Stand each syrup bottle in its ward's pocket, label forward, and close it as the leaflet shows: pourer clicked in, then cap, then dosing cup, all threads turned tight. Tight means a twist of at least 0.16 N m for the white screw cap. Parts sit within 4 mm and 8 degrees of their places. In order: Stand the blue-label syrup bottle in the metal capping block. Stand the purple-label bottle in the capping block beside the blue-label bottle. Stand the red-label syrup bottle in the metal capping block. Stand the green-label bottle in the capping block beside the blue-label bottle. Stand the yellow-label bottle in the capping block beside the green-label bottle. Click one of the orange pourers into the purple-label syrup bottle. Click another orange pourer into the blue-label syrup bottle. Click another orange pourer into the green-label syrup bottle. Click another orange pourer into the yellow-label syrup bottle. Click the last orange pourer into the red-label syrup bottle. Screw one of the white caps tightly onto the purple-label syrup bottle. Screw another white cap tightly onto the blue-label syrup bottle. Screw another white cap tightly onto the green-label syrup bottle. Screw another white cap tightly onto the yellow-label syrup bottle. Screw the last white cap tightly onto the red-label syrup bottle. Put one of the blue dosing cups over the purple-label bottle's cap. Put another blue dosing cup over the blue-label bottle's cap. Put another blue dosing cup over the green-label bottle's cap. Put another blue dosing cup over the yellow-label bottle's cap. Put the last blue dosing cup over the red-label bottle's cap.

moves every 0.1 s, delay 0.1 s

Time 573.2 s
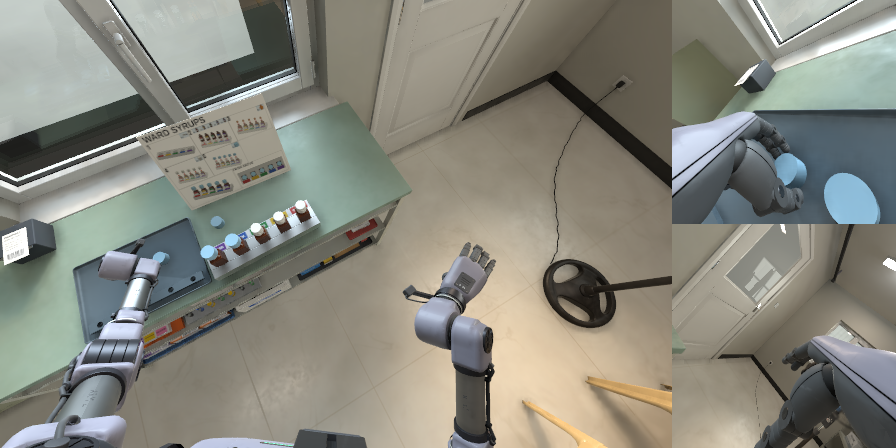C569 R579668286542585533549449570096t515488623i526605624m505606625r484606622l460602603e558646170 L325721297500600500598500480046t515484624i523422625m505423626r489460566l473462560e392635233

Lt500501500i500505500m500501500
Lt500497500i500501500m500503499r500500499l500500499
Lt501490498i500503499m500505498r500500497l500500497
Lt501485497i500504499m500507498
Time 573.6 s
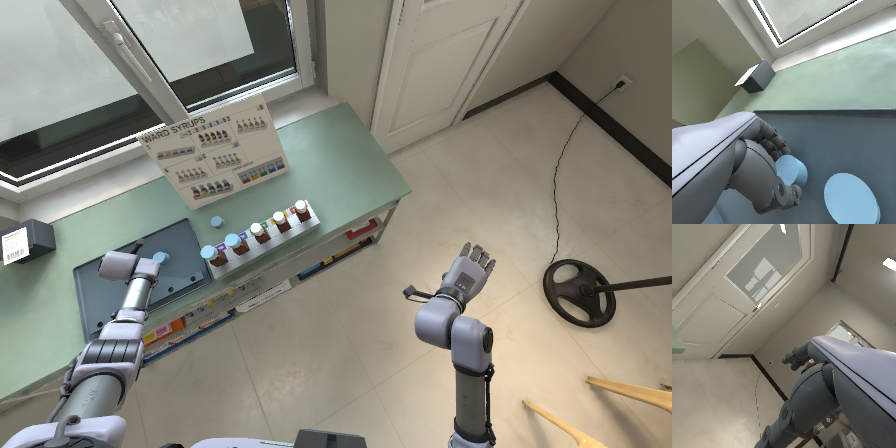C569 R579668286542585533549449570096t515488623i526605624m505606625r484606622l460602603e558646170 L325721297500600500598500480039t515481624i523428626m505427626r489460566l473462560e392635232

Li500505499r500500497
Lt500486497i499507499m500508498r500500497l500500498
Lm500509498l500500498
Lr500500497l500500498
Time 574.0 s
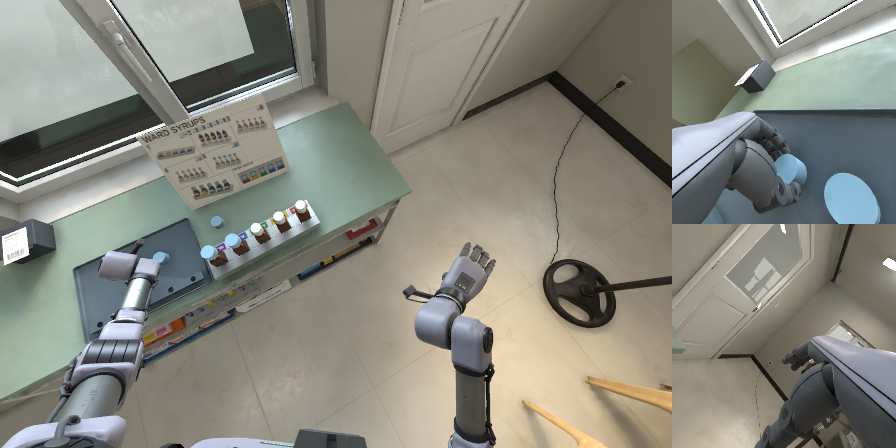C569 R579668286542585533549449570096t515488623i526605624m505606625r484606622l460602603e558646170 L325721297500600500598500480035t515478624i523428625m505428625r489460562l473462557e392635232

L499498500t501487498r500499497l500500498
L499489500
L499476500r500499497l500499498
L499459500
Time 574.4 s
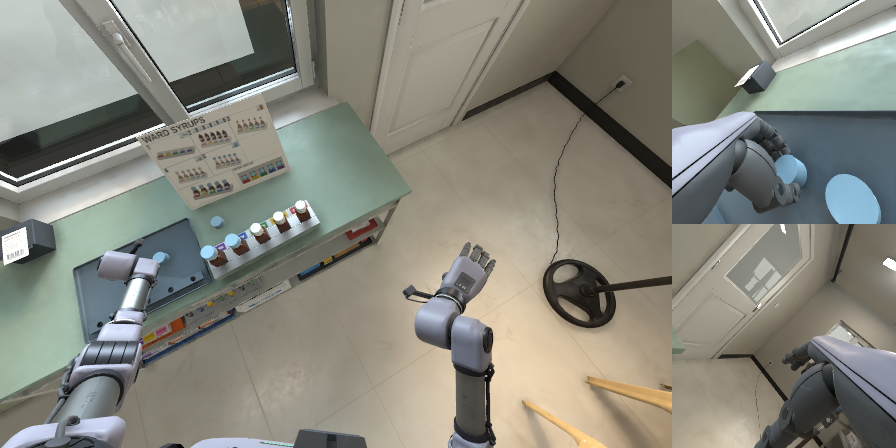C569 R579668286542585533549449570096t515488623i526605624m505606625r484606622l460602603e558646170 L325719297500600500598500480034t515478624i523429625m505429625r488459558l473462554e390635231

L501446500500501500500
L510439503500505500500t502486497m500507498r500499499l500499498
L523440507499510499500
L543459511499517499500
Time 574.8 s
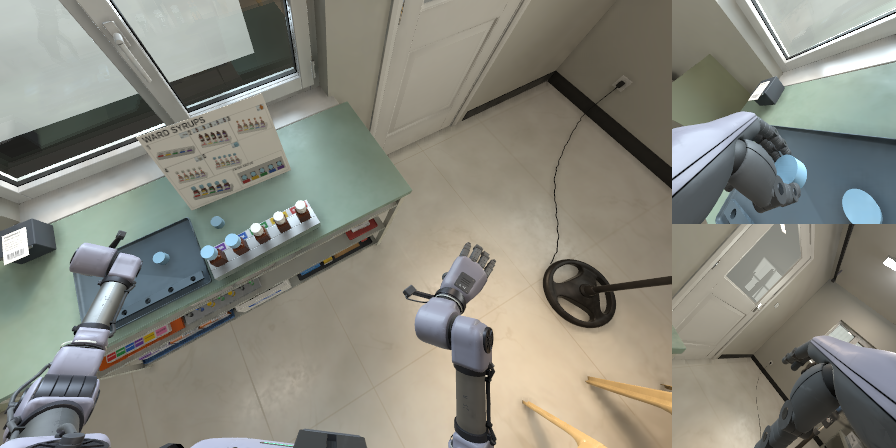C569 R579668286542585533549449570096t515488623i526605624m505606625r484606622l460602603e558646170 L326698298499600501597501477034t515478624i523429625m505429625r488458556l473461552e377626217

L560477515499524499500
L569491516499528499500
L570496518500529499500
L569497518500529499500
